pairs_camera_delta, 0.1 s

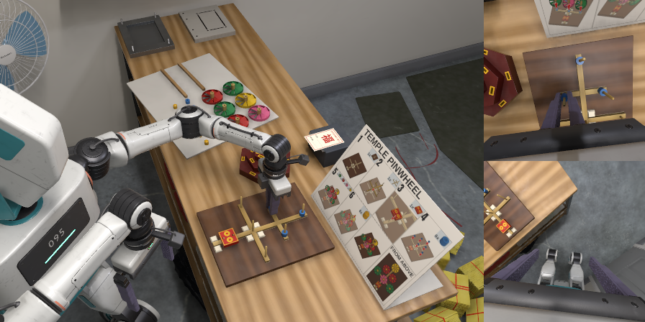R -202 264 1023, 1 69 73, -44 65 -62, 128. L 92 143 1407, 0 69 73, 37 68 -64, 16. Base. Camera 1160, 0 -69 -73

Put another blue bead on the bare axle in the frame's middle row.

L: position x=+0 y=+1 z=+1 grip=+14 | base forward=+0 left=+0 turn_left=+0.0
